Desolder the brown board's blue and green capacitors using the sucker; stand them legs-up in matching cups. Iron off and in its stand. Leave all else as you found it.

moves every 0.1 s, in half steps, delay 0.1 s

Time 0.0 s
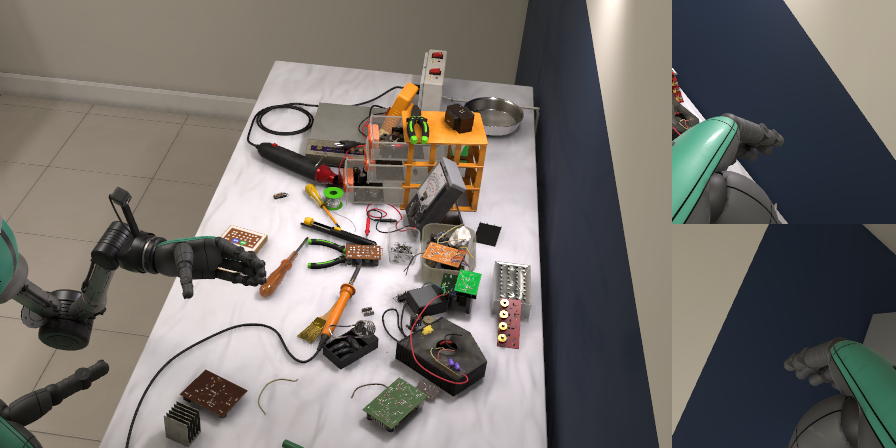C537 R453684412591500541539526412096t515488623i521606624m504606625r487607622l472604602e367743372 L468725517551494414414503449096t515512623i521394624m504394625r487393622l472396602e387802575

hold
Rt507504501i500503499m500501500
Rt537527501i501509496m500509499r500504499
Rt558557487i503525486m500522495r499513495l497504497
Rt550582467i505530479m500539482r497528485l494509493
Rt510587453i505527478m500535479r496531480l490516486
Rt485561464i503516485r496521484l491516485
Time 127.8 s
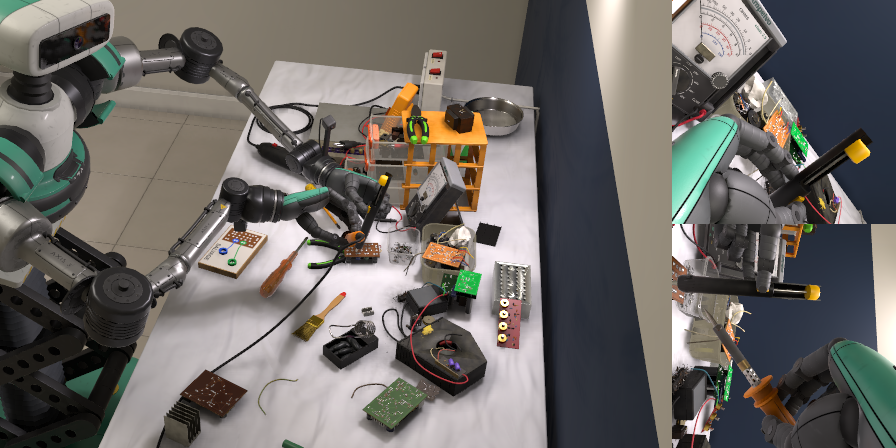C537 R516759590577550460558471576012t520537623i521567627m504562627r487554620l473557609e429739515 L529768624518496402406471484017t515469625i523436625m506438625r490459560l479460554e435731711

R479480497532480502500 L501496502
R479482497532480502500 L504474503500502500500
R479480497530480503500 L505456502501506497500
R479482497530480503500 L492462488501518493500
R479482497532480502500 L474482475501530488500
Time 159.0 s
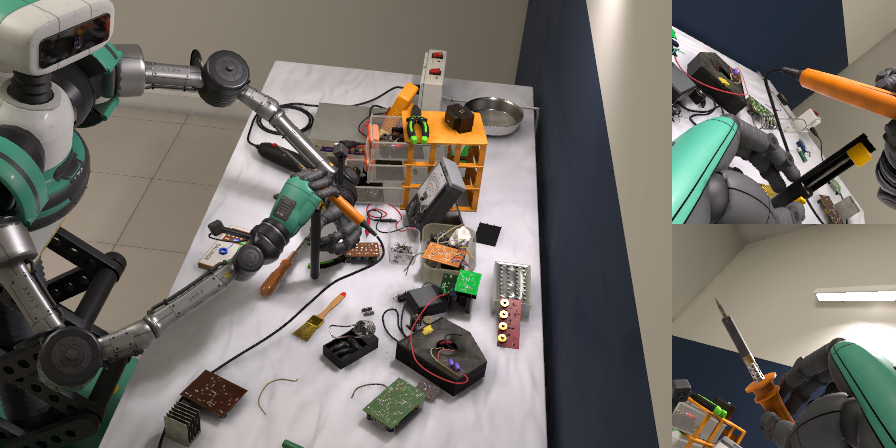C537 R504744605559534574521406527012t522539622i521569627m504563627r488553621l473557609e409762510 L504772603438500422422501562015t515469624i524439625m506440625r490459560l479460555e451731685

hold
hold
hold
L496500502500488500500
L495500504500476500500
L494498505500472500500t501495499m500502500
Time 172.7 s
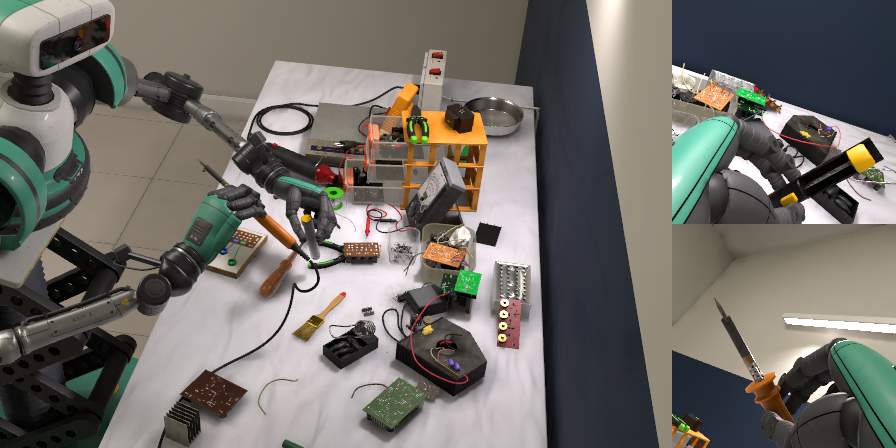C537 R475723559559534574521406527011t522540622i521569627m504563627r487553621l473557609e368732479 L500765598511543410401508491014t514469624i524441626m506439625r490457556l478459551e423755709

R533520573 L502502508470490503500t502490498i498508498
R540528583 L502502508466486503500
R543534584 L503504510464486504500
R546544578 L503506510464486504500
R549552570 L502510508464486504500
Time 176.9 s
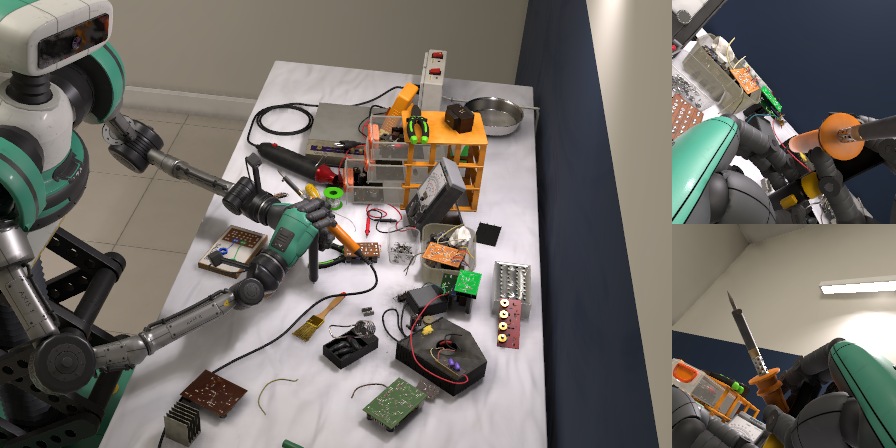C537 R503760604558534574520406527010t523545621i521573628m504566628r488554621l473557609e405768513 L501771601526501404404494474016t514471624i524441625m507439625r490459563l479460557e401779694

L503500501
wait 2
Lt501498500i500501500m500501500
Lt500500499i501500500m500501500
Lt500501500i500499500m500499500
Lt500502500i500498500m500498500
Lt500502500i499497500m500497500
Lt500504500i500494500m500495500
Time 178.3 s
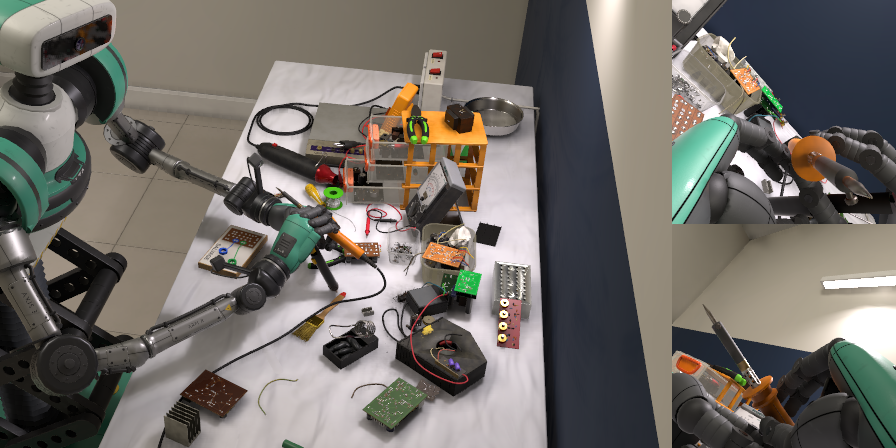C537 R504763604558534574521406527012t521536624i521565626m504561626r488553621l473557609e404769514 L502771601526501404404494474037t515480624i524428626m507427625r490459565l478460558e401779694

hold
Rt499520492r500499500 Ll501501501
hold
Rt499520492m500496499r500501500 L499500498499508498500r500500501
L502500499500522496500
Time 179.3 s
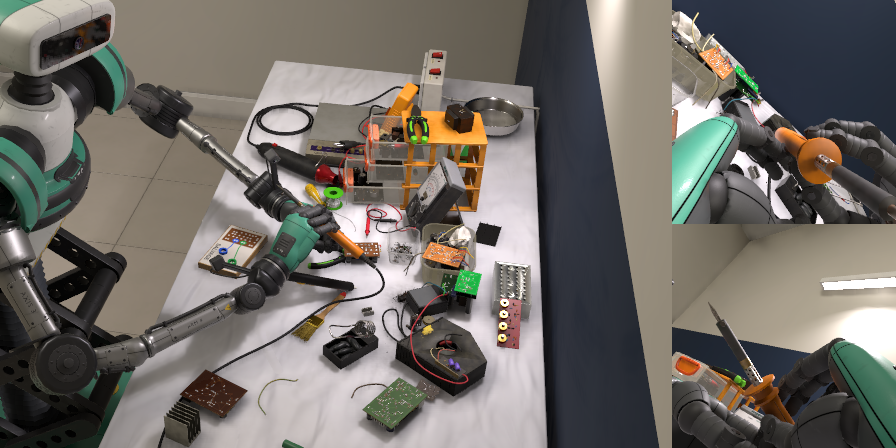C537 R504763604558534574521406527012t521537623i520567627m504562626r487553622l473557609e404769514 L502772601497502400400499503038t515480625i523427626m507427625r490459566l479461560e423756708

L507500505505536496500
Rt501521491 L505500502505538496500
Rm501496499r500498499 L504500500505538496500i501498500
L504498498505538496500
L506498499504538494500
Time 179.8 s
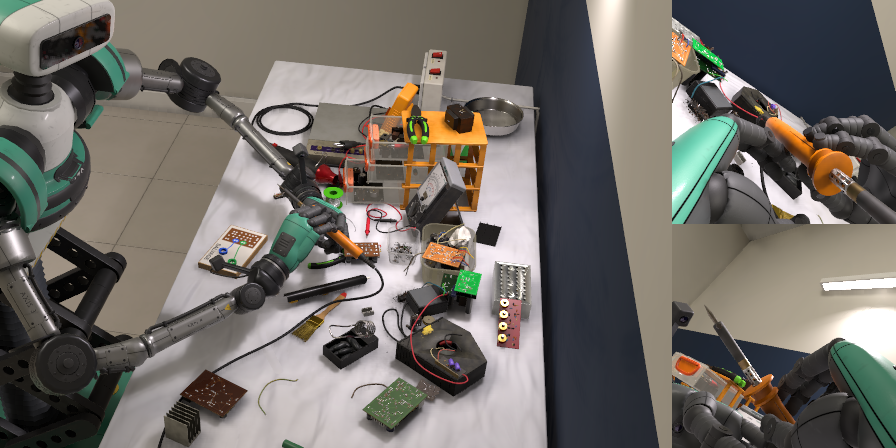C537 R504763604558534574521406527012t521538623i520567627m503562627r487554621l473557609e404769514 L502772602468504405405502532037t515480625i523428625m507427625r490459566l479461560e434745705

L505498497504538494500
L505498496504538494500
L503496496503530496500
Li501498500
hold
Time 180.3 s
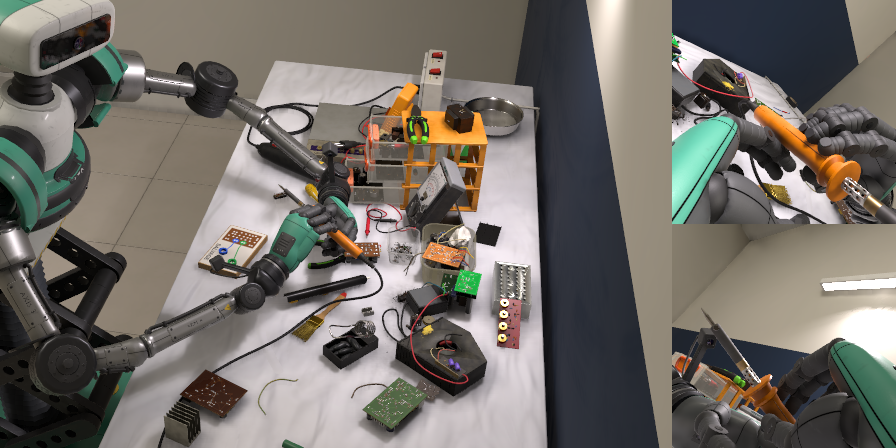C537 R504763604558534574521406527012t521538623i520567627m504563627r487554621l473557609e404769514 L503773602441508420420505560037t515480625i523428625m507427625r490459566l479461560e444742693

Li501497500
hold
R499486503t502520491i500486497m500496499
R499460503
R496434497t502521490r501498500 L507498505
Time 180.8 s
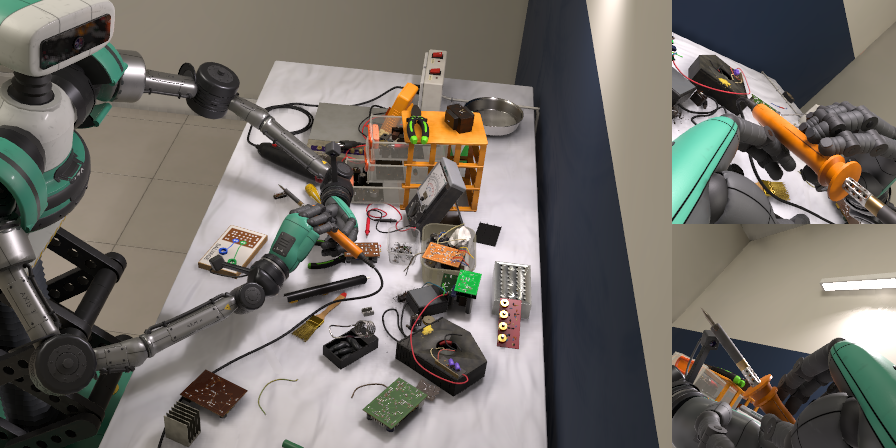C537 R504762604558534574521406527012t521538623i520567627m504563627r487554621l473557609e404769513 L503773602439509421421504561038t515480625i524427625m507427625r490459566l479461560e445742693

R488422488i500483495m500496498 L519500526i500501500
R473420475 L523496549500496500500
R458420463t500518492i500482495m500495498 L514488566500486500500
R452424456497502504500 L497480577499476498500
R455432462493508512500 L481472580499470498500
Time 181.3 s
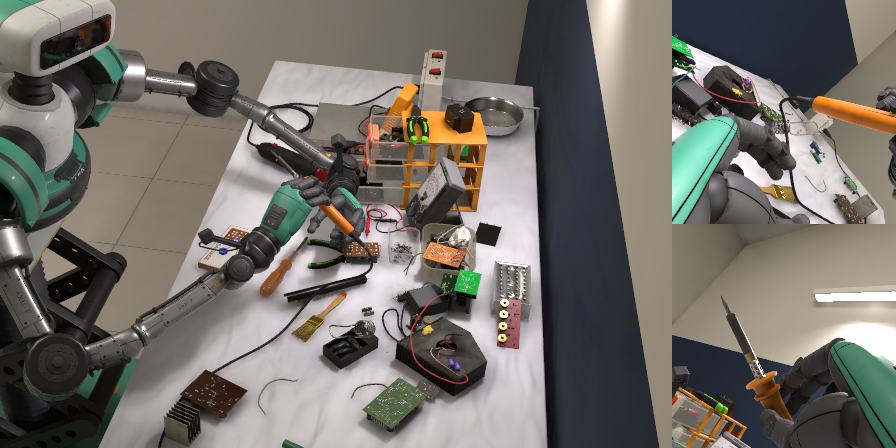C537 R499744599558534574521406527011t524540622i521569627m503563627r488552621l473557609e404761503 L507771611443509419419505558038t515480625i524426625m507427625r490459566l479461560e444741696

R468452475487514519500 L470468581500466500500
R483474488484518523500 L465468579500464500500
R495490498483520524500 L465468579498464501500
R501498502484520526500 L467468578497464499500
R504500503484520526500 L467468578499464498500
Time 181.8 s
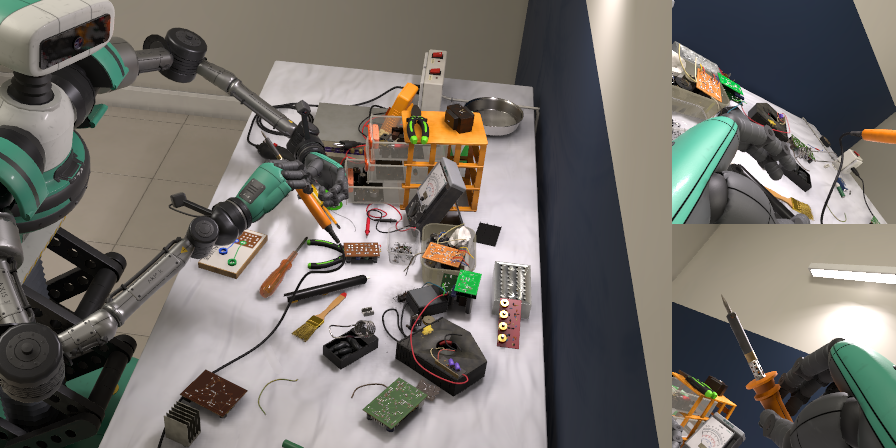C537 R492734593560552561540415533010t524540622i521569627m503563627r488552621l473557609e402744491 L501764631470509405405505530038t515480625i524426625m507427625r490459566l479461560e423733720

R506502504482522527500 L466466576499466498500
R505502506482520527500 L473474560498474501500
R505504506482520527500t498518492m501496499 L487488528498486501500
R507506505482520527500
R510506506482520527500
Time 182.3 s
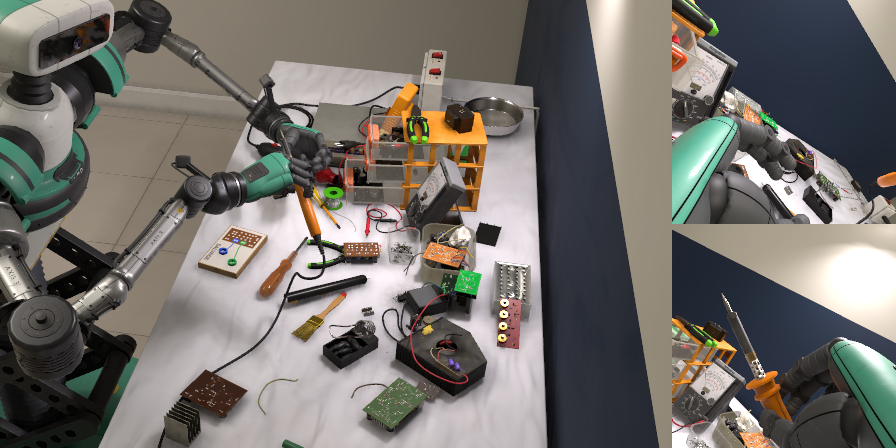C537 R493735593554574541565433535011t524540622i521569627m503563627r488552621l473557609e410732492 L495757647496509400400505505038t515480625i524426625m507427625r490459566l479461560e404723730

R508504507481520525500 L500500500
R506502508481520525500e546464536
R507504505482520527500
R507504505482522527500
R508506507482522527500
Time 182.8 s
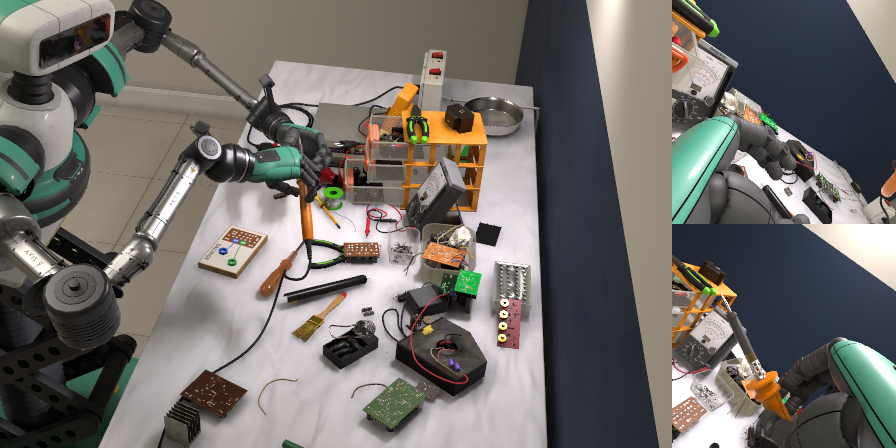C537 R495738594540590518585456531011t523540622i521569627m504563628r488552621l473557609e422724501 L495757647496508400400505505038t515480625i524426625m507427625r490459566l479461560e404723730

R508504507482520527500
R508506507484520526500
R510506506483520524500
R510506506481520525500
R510506506482520527500
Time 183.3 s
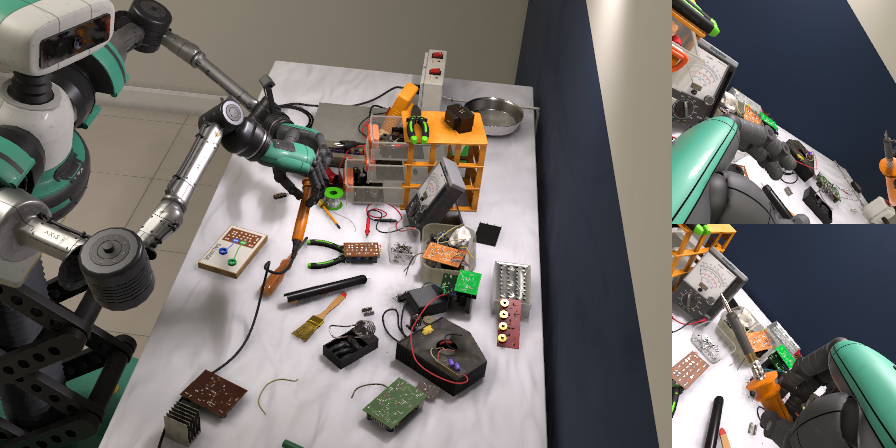C537 R497740595518598498597482518011t523540622i521569627m504563628r488552621l473557609e432717514 L495757647496508400400505505038t515480625i524426625m507427625r490459566l479461560e404723730

R510506506482520527500
R509506505481520525500
R506506504485516520500
hold
hold
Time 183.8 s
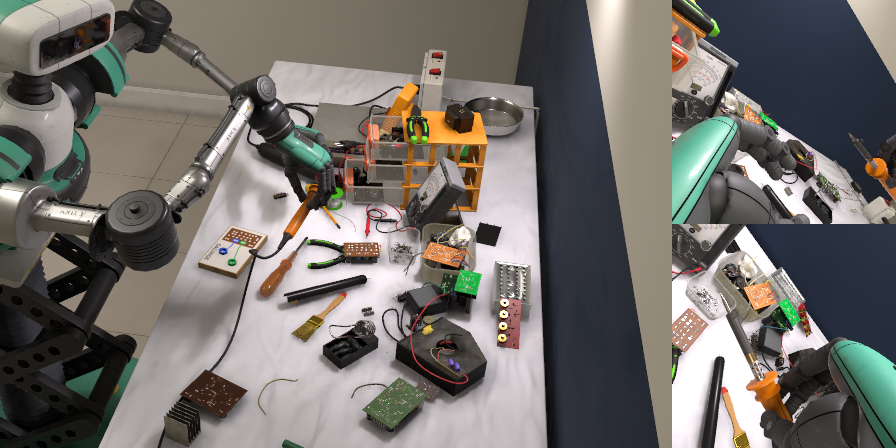C537 R498743596494598481600507502011t523540622i522569627m504564628r488552621l473557609e439712529 L495757647496508400400505505038t515480625i524426625m507427625r490459566l479461560e404723730

hold
hold
hold
hold
R489492487506492490500
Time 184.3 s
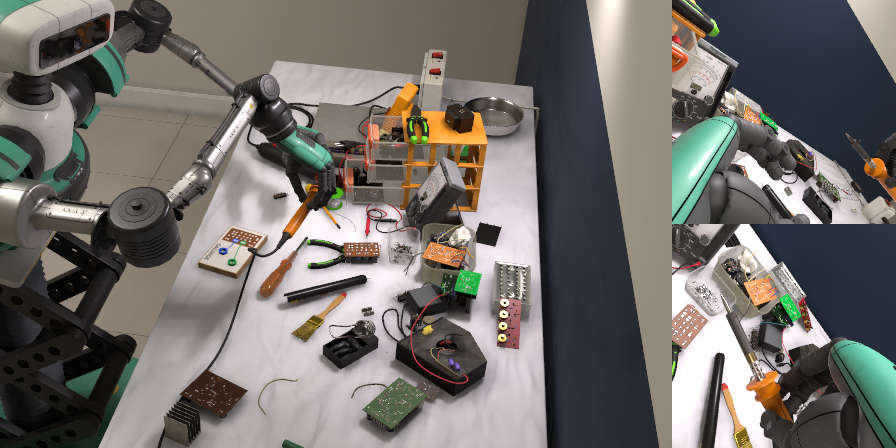C537 R498743596493598480600507501011t523540622i522569627m504564628r488552621l473557609e439712530 L495757647496508400400505505038t515480625i524426625m507427625r490459566l479461560e404723730

R480484472514484478500e473508426
R475480461516480474500e463512409
R473480462516480474500e456516413
R474482464517480476500
R475480466517480476500
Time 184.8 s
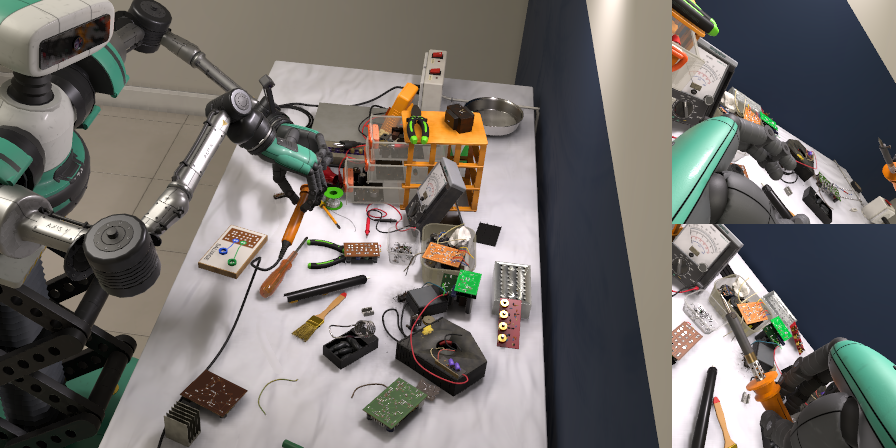C537 R494739589512599491599490514011t523540622i522569627m504564628r488552621l473557609e432715513 L495757647496509400400505505038t515480625i524426625m507427625r490459566l479461560e404723730

R476484463517480476500
R476484463516480474500
R476484463516480474500
R476484465517480476500
R476484465517480476500
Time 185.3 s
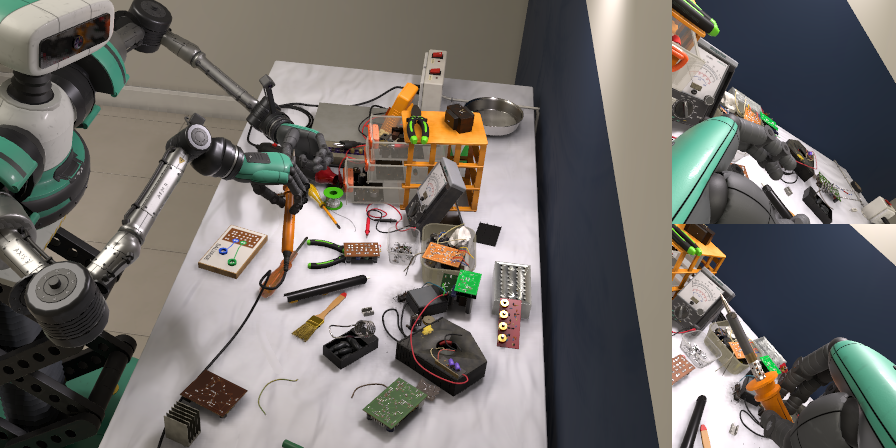C537 R488734580536592513588462529011t523540622i521569627m504564628r488552621l473557609e411722491 L495757647496508400400505505038t515480625i524426625m507427625r490459566l479461560e405723730

R476484463516480474500
R476484463516480474500
R478484464517480476500
R478484464519480475500
R478486464518480473500
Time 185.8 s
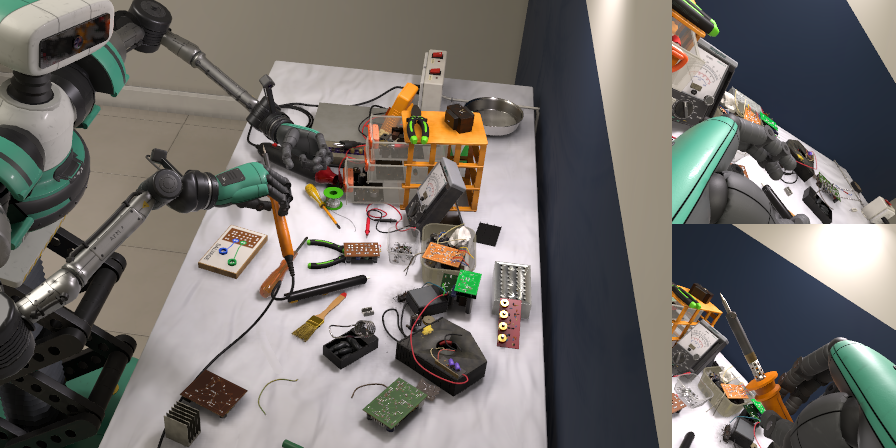C537 R483730572550580532572441535011t523540622i521569627m504564628r488552621l473557609e392723481 L495757647496508400400505505038t515480625i524426625m507427625r490459566l479461560e405723730

R476486465516480474500
R477486467517480476500
R479486466517480476500
R481486465518480473500
R480484463518478473500
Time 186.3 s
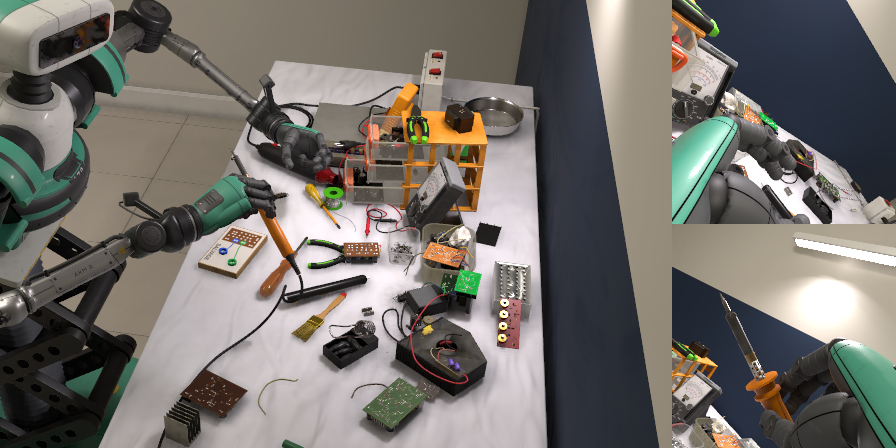C537 R478726564559561553550421535011t523540622i521569627m504564628r488552621l473557609e372719477 L495757647496508400400505505038t515480625i524426625m507427625r490459566l479461560e404723730

R479486466517478476500
R479486466516478474500
R481488469516480477500
R489494481511488486500
hold
